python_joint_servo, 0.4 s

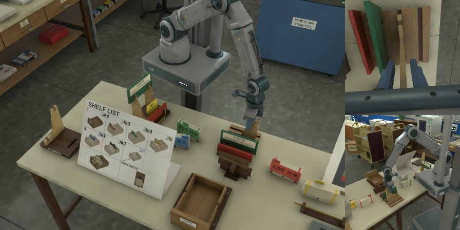R joints -78 45 -1 103 1 31 156, 173 500 885, 0 0 -100, -98 -19 0, 28. Torso joints 597. Base. Camera 1182 871 1930, -57 -45 -69, -61 79 -2
arm.servo_j([-1.360, 0.793, -0.014, 1.800, 0.017, 0.548, 2.715])
arm.gripper.move(0.028)
torso.move(0.597)
base.move(0.000, 0.000, 0.000)

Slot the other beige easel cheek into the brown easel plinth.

arm.servo_j([-1.358, 0.827, -0.015, 1.796, 0.020, 0.515, 2.711])
